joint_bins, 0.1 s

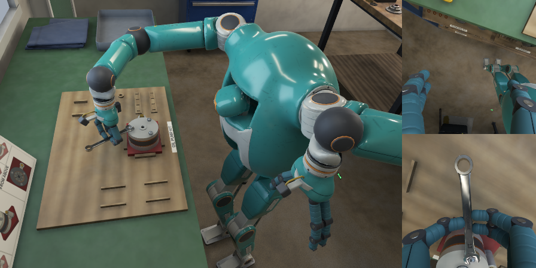R joints 81 45 -57 90 80 -98 134, 507 -130 81, 1 -1 -100, 27 -96 1, 8, tips 0 -14 129, 12 11 130, -12 11 130. L joints 95 129 -61 134 -57 96 -59, 233 399 265, 1 0 -100, 0 -100 0, 126, tips 0 75 145, 12 -74 147, -12 -74 147. Torso joints 471. Base. Camera 602 619 822, -36 -62 -69, -90 43 7

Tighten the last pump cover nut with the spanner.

128 129 128 127 128 126 135 0 128 128 128 128 128 128 128 128 128 128 128 128 128 128 128 128 255 128 128 128 128 128 128 128 128 128 128 128 128 128
